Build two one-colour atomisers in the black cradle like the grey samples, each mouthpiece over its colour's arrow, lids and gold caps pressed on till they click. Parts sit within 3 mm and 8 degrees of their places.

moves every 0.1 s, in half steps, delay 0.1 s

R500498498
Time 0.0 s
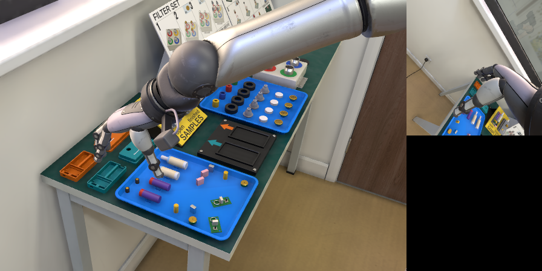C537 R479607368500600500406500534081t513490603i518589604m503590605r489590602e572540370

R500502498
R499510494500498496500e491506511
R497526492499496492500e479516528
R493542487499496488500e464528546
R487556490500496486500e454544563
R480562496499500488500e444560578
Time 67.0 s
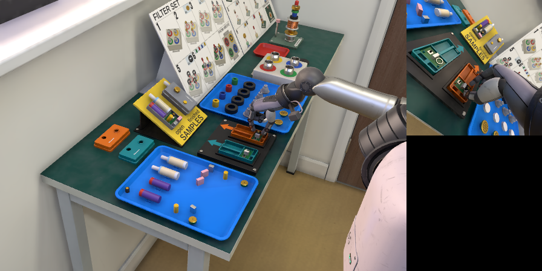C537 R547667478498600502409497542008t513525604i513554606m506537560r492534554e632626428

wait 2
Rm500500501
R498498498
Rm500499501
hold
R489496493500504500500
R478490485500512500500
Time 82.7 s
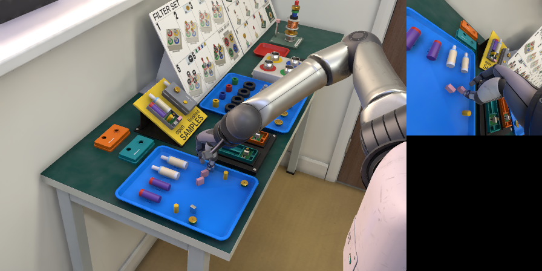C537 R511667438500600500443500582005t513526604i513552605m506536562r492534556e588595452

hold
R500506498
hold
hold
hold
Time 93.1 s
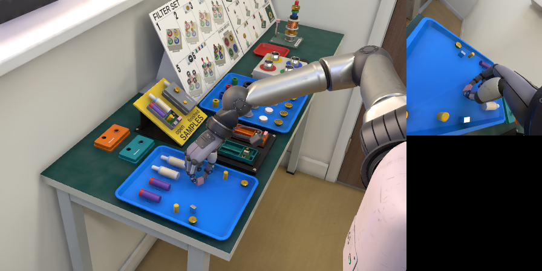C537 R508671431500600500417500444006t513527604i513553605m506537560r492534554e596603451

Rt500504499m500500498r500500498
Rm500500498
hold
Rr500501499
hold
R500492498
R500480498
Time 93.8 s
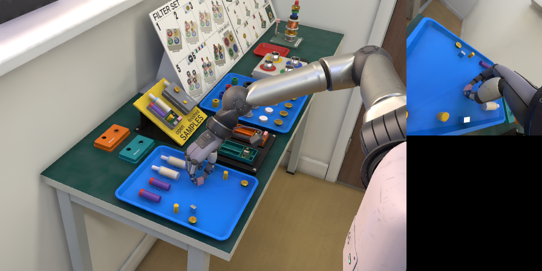C537 R508671431500600500417500444006t512527604i513553605m506537557r492534551e596603451

R508458499500498500500
R524434503498492500500
R553428512498482500500
R587440527496470500500
R611464548496460498500
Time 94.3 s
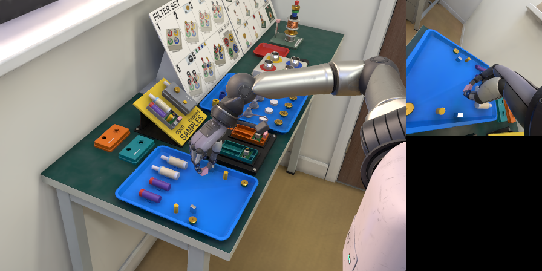C537 R512661432500600500419500441005t512527604i513553605m506537557r492535551e602611449

R624486571495452495500
R618508591495448493500e533536476
R601528601495450493500e509510493
R573538593497458496500e491496505
R548538574498468496500
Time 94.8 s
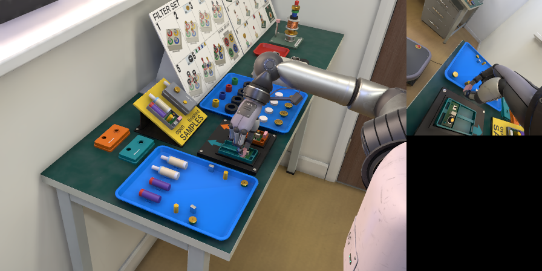C537 R536659447503600497443499418005t512527604i513553605m506537557r492535551e613623443

R527526547498480498500
R511514524500490498500
hold
hold
hold
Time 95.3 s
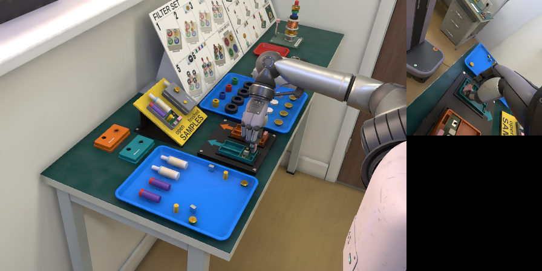C537 R542664457505600496455498411005t512527604i513553605m506537557r492535551e611621444

R500504498
R500510498502502500500
R502510498
R504504498
R506500501
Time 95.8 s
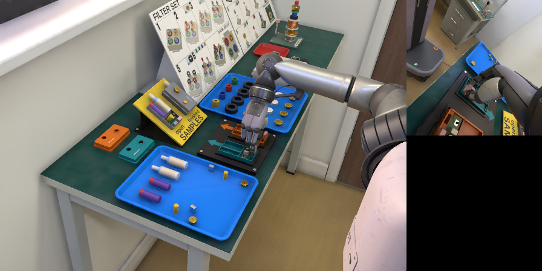C537 R542666457505600496455499411005t512527604i513553605m506537557r492535551e611621444

R506500501
R504502500
R500504498
R498506498502500502500
R498506498503500506500
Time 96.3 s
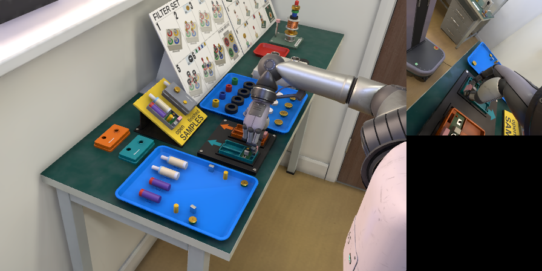C537 R543667458504600497455499411005t512527604i513553605m506537557r492535551e612622444

R500504496503500506500
R500502496503500506500
hold
hold
hold
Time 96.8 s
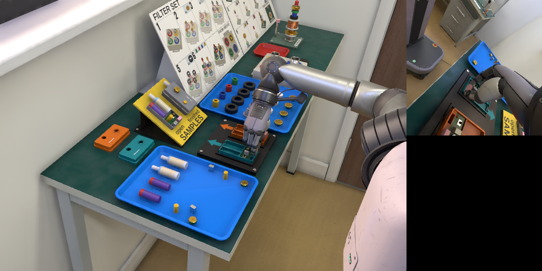C537 R543668458500600499455499411005t512527604i513553605m506537557r492535551e613623442

Rt501503499i500497499
Rt500501500i500499500
Rt500499500i500501500
Rt500498500i500502500
Rt500498500i500503500
Rt500498500i500502500
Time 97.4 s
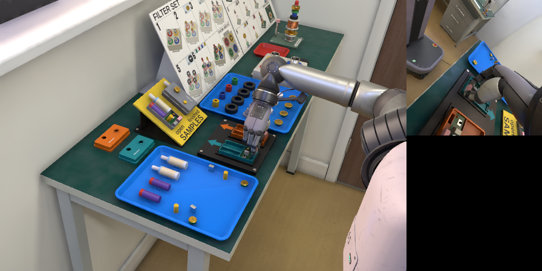C537 R543668458500600499455499411008t512525605i513555605m506537557r492535551e613624442

Rt500497500i500501500m500500501r500500501
R498494498m500500503r500499503
R498488498m500500504
R498482498r500500503
R500478498m499500502r500500502
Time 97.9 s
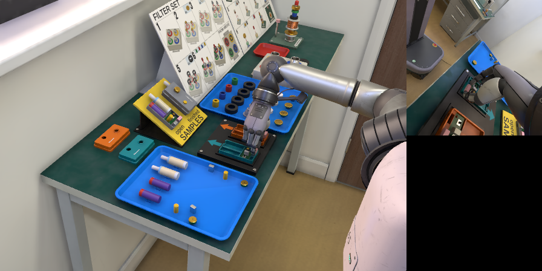C537 R543667458500600499455499411012t512522604i513557605m506536560r492534553e613623442

R500482498m499500502
hold
hold
hold
R491498489t500504500i499497500
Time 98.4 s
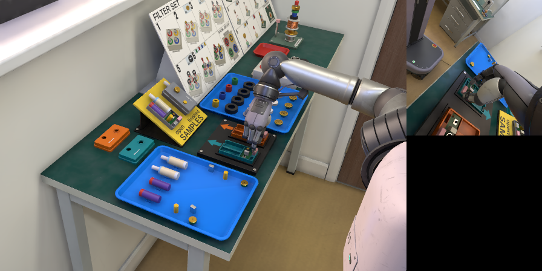C537 R543664457500600499455499411012t512522604i513557605m505536562r492534555e614623442

R483498478500502500500
R465496456500506502500i500496500
R449496436500508502500t501503499m500500499e492502503
R432496411502510500500t501505499i501496499m500500498r500500498e485496508
R418496395502512500500t500501500i500499500m500501500r500500501e474482517
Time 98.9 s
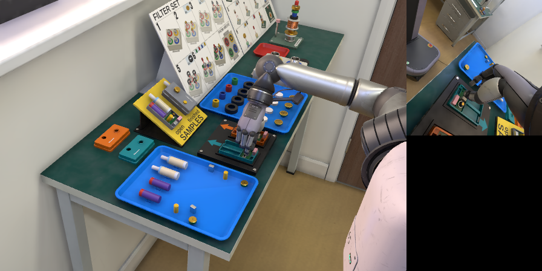C537 R535664448500600499451499413004t513527604i513552605m505536561r492534555e612623443

R409498384500514500500t500503499i500497499m500500499r500500499e461466526
R408498380500514502500m500500498r500500498
R406498378500514502500t500498501i500501501m500500501r500500501
R410498380500514502500
R418498392500514502500r500500502
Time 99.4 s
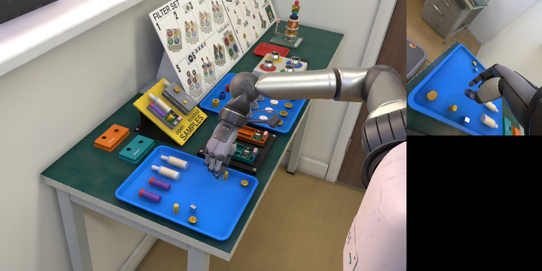C537 R516663423500600500443500418004t513527604i513552605m505537562r492534555e598606451

R430500409500514502500
R448500431
R466500452500506502500
R481500472
R491500487
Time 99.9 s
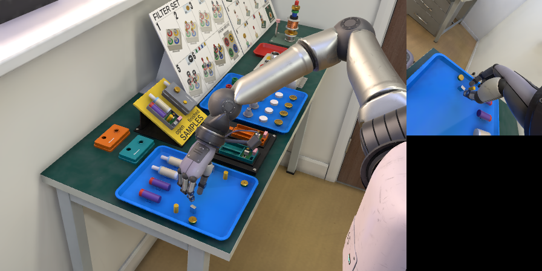C537 R505663409500600500438500422006t513526605i513552606m505537562r492534556e582588450

hold
hold
hold
R500520500
R500538500500498500500
R500542500
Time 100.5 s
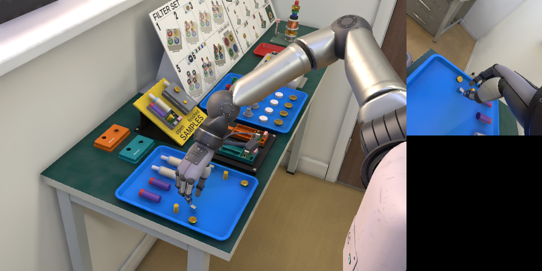C537 R505664408499600500438500422006t513526605i513552606m505537562r492534556e579587450

R500532500
R500518498
hold
R500502498
hold
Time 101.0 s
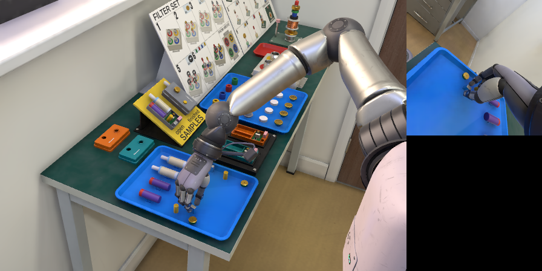C537 R505671409499600500438500421006t513526605i513552606m505537562r492534556e576588450

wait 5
R502498498
hold
hold
hold
Rt500506500i500494500
hold
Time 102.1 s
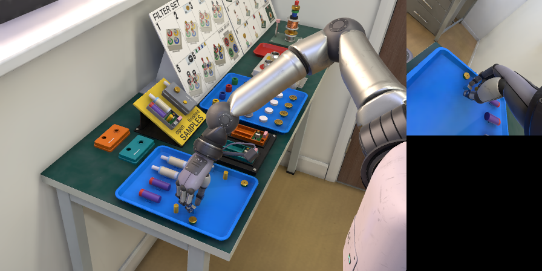C537 R505671409500600500438500421004t513527605i513552606m505537562r492534556e577589450

Rt500506500i501493500
Ri501494499
Rt500505498i501493497m500500499r500500499
Rt501506497i501493497m500500497r500500498
Rr500500497
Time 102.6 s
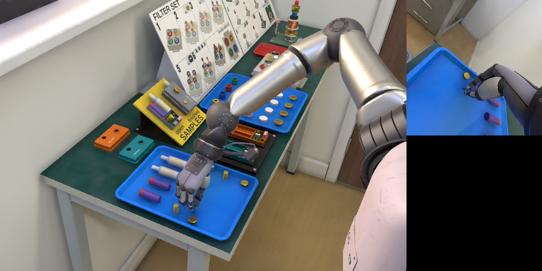C537 R505671409499600500438500421000t512530605i513547606m505537562r492534555e577589450

Rt501506498i501495498m500500497
Rm500500497r500500498
hold
hold
R500486498m500500499r500501498
R500470498
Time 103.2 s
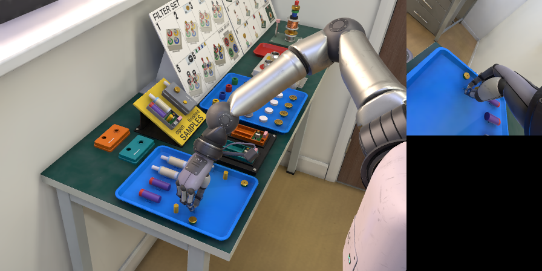C537 R505671409500600500438500421000t513531604i514547605m505537557r492534552e577589450

R505448505500506498500
R512438516498512498500e556510505
R522448533496520498500
R533468544496528498500
R536484551495532495500e607656495
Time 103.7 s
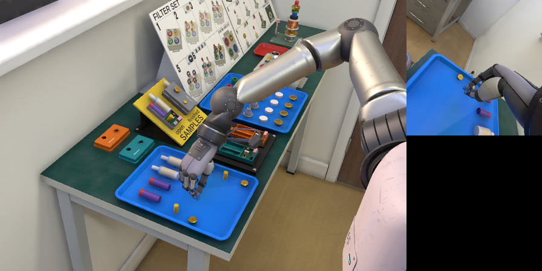C537 R508661413500600499432499426000t513531604i514547605m505537557r492535550e590593451

R545492562493542495500e610698469
R558498584491554495500e609680445
R575502612491568493500e611638427
R591502632491580493500e606600418
R600502641489586493500e597574417
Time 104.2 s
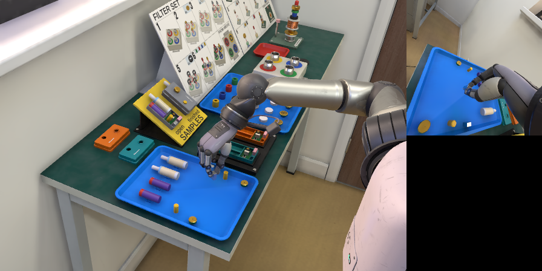C537 R519659429501600491410497456000t513531604i514547605m505537557r492535550e613628441

R605502646486590496500e582556419
R605502646486588498500e567538429
R604500641486586500500e552528440
R595502628488580501500e536518454
R578508604490566501500e530502469
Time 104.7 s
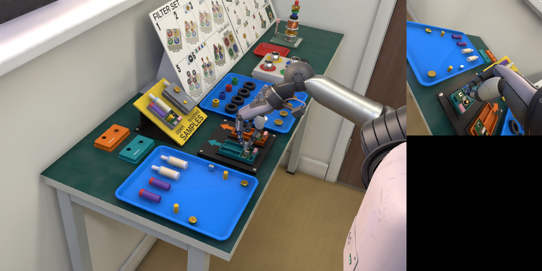C537 R538659456494598482401497512000t513531604i514547605m505537557r492535550e626636428

R557516575494548501500e530484483
R533522546498528502500e525478493
R515524522e517482496
hold
hold
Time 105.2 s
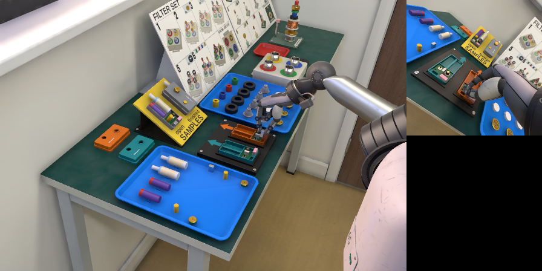C537 R549663472486597480411497545000t513531604i514547605m505537557r492535550e631634424

R500502500
hold
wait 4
R496498500
hold
hold
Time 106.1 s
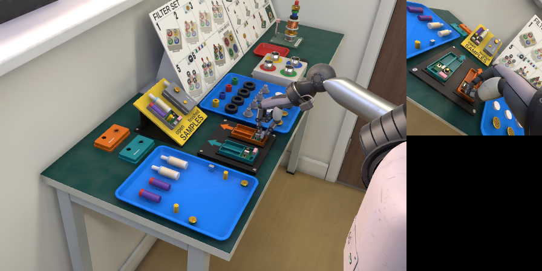C537 R549664472487597480411497545000t513531604i514547605m505537557r492535550e631634424

R498498498
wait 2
R500504498498500498500
R500510498497500496500
R500510498
R502506498
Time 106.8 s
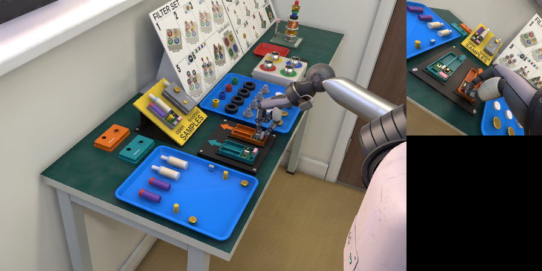C537 R549665472488597479411498545000t513531604i514547605m505537557r492535550e631634424

R502502496
R502500496
R502502496
R500504498
R500504500
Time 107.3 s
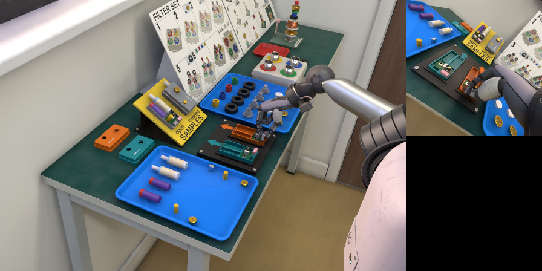C537 R550666472488597479411499545000t513531604i514547605m505537557r492535550e632634424

R500502502t502506499
R500500504
R500500502502500498500
R498500498509500495500
R495502493517500492500
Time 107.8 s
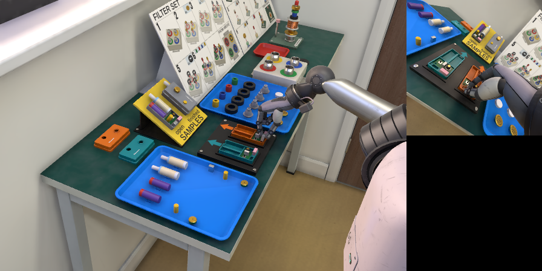C537 R550667472489597479411499545000t514531605i514548606m505537557r492535550e632634424

R493502491524500489500e514482498
R493502489528500487500e518472500
R493502489525500489500e516472502
R495502491521500490500
R497502494515500494500
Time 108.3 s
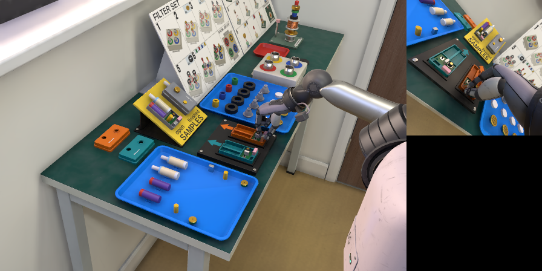C537 R550667471497600496410499545000t514531605i514548606m505537557r492535550e635629424

hold
hold
hold
hold
Rt500503499i500497499
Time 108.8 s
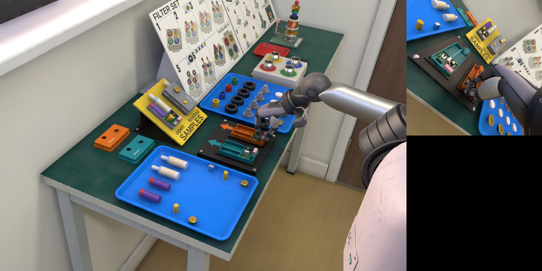C537 R550668471499600501410498544000t514531605i514548606m505537557r492535550e635629424

Rt500499500i500499500
Rt500498500i500501500
Rt500497500i500503500
Rt501497500i500504500
Rt500497500
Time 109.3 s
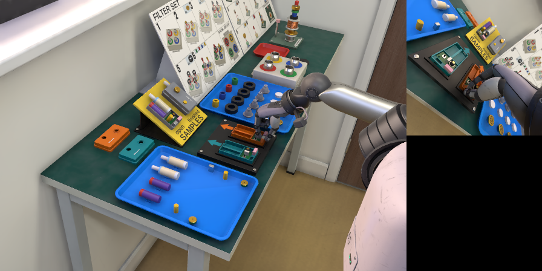C537 R550668471499600501410498544002t513528605i513550606m505537557r492535550e635629424

Rm500500502r500499502
Rr500499504
Rm500501503
Rt499500500m500500502r500500503
R498496500m500500502r500500502
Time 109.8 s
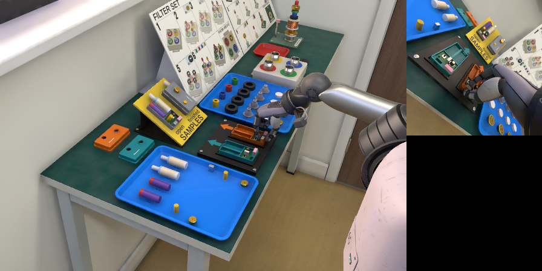C537 R550668471499600501410498545006t513526605i513552606m505537559r492534554e635629424

R498492500
R498486498m500500502
R498482498
R498482498
hold
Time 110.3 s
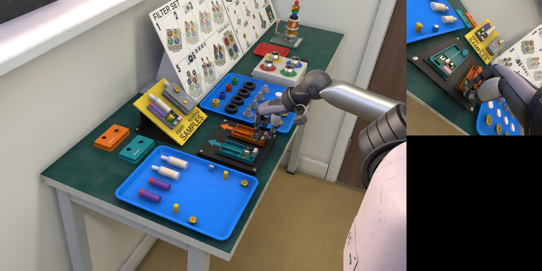C537 R549665471499600501410498544006t513526605i513552606m505537562r492534555e635628424

hold
hold
hold
R487498490t500498499i499502499
R472496479
R445494455
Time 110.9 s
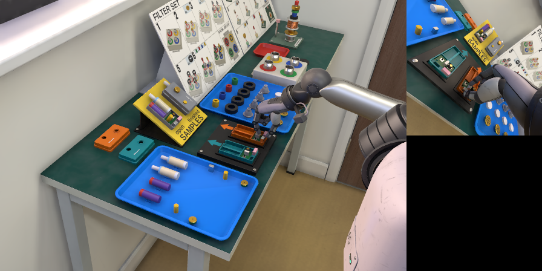C537 R548664470499600501411498545008t513525604i513553605m505537562r492534555e635628425

R419494434498500498500t500499500e465496538
R394494413e445492556
R379496403e425482572
R381498403
R392498411
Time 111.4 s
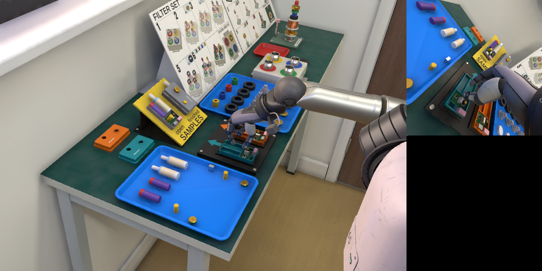C537 R529664455500600500410500545009t512524604i513554605m505537562r492534555e626626433

R418498432500500500500
R445498453
R471498474
hold
hold
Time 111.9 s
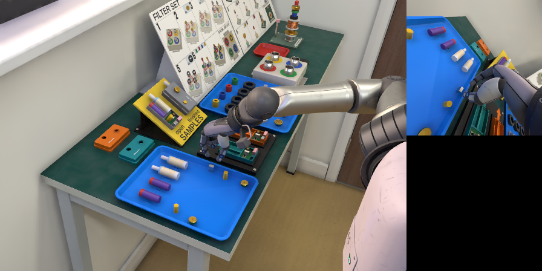C537 R515664443500600500411500545009t513524604i513554605m505537562r492534555e611617445

hold
hold
R498520498
R498538498498498500500
R498544498
R500534500
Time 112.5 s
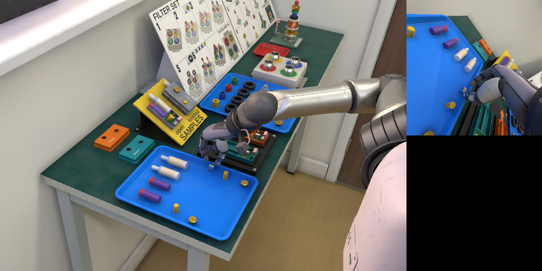C537 R515667443500600500410500544009t513524604i513554605m505537562r492534555e610617446

hold
R500508498
hold
hold
hold
Rt500505500i500497500
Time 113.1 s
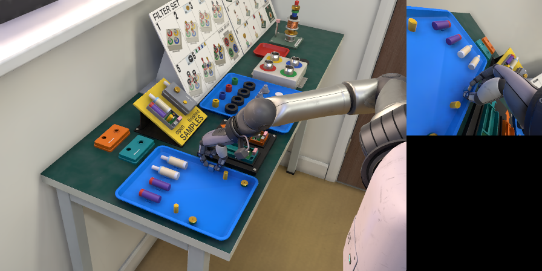C537 R515671443500600499410500544009t513524604i513554605m505537562r492534555e610616446

hold
Ri500497500
Rt500504500i500496500
Rt500500499i500501500
Rt501504499i501496499m500499499r500500499
Rm500500497r500500498
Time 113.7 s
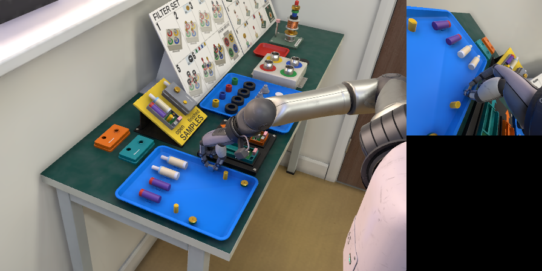C537 R515671443500600499410500544004t513528604i513552605m505537562r492534555e610616446

hold
Rt500505499m500500497r500500498
Ri500496499m500500497r500500498
Rr500500498
Rr500501498
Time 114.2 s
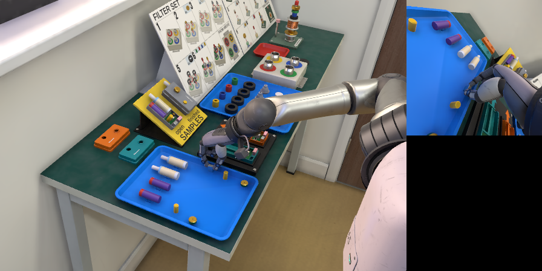C537 R515671443500600499410500544002t513529604i513551605m505537558r492534552e610616446

R498498498
R498490496
R497484492
R494492483
R491506475
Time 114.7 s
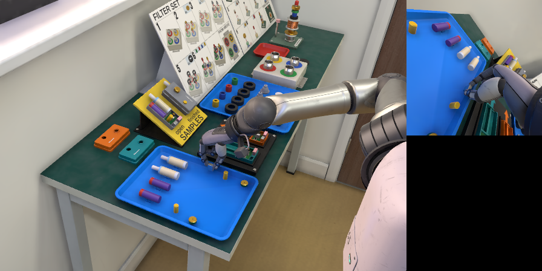C537 R515670443500600499410500544003t513529604i513551605m505537557r492535551e610616446

R492510479
hold
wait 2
Rt500503499i500497499
R498500498t500501500i500499500
Rt500499500i500501500
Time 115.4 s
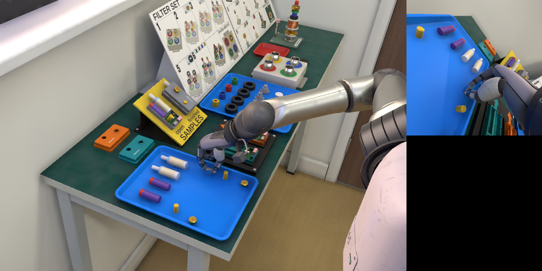C537 R514671440500600499410500544003t513529604i513551605m505537557r492535551e607614447

Rt500498500i500502500
Rt500497500i500503500
hold
Rt500497500m500500502r500500501
Rm500499503r500499503
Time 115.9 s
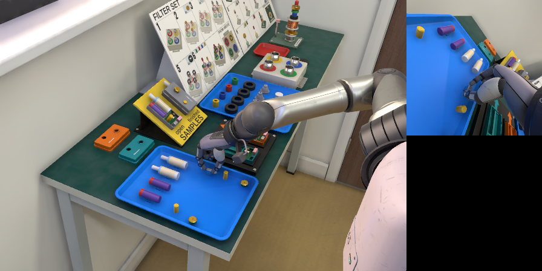C537 R513671440500600499410500544007t512525605i513554605m505537557r492535551e607614447

Rm500499503r500499504
R500494498m500499503
R500488498m500500502r500500502
R500480498
R498476498m500501501
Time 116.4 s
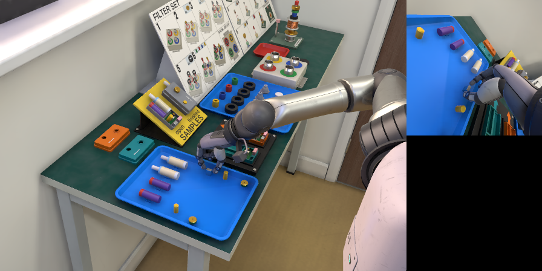C537 R514669440500600499410500544009t512524604i513555605m505536561r492534555e608614447

R498482498
hold
Rm500500501
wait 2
R500496498502492500500t500503499i500497499
R500492500502484500500t501505499i501494499m500500498r500500498
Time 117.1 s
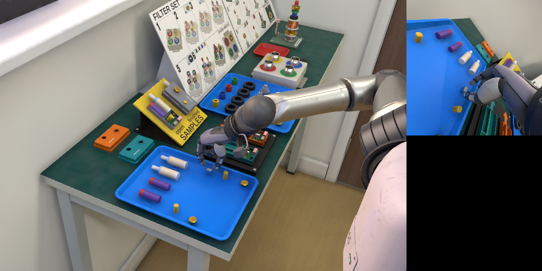C537 R513667440500600499410500544009t512524604i513555605m505536562r492534555e608615447

R500486498500468500500t500502500i500498500m499500500r500500501
R498482498500450500500t500503499i500497499m500500498r500500499
R498482498500432500500t500499501i500502501m500500501r500500501
R500484500500422500500i500501501
R498488500500414500500e496496503
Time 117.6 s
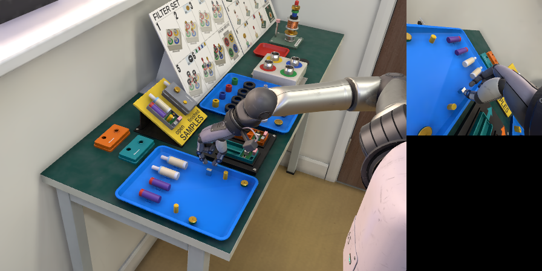C537 R514665439501600500402501518003t513528604i513551605m505536561r492534555e610616446

R498494498500412500500
R498496498500410502500
R498498498500410502500
R500498498500410502500
R498498498500412502500
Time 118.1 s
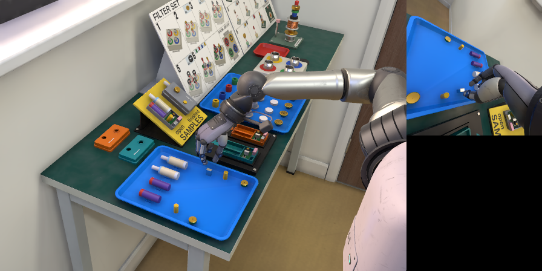C537 R514664439501600500411501455005t513526605i513552606m505536562r492534555e606613448

R498498498500418500500
R498496498500428500500
R498496498500446502500
R500498498500464502500
hold
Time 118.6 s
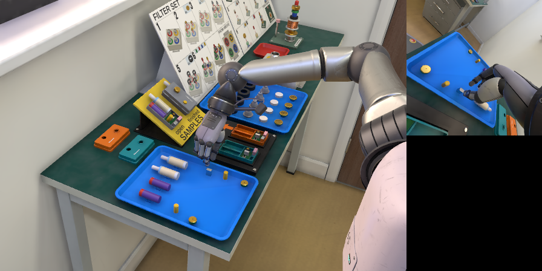C537 R513663439500600500451500413005t513526605i513552606m505536562r492534555e592600452

R500498498500492500500
hold
hold
R500500498
hold
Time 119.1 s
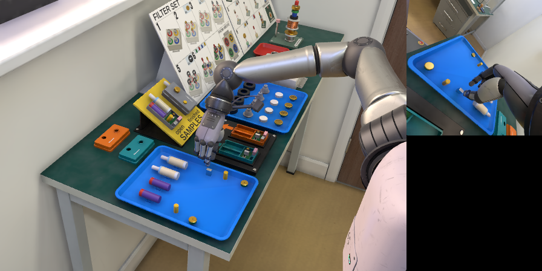C537 R513663439500600500456500410005t513526605i513552606m505536562r492534555e591599452

hold
hold
R502500498
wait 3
R500518498500498500500
R500536500500496500500
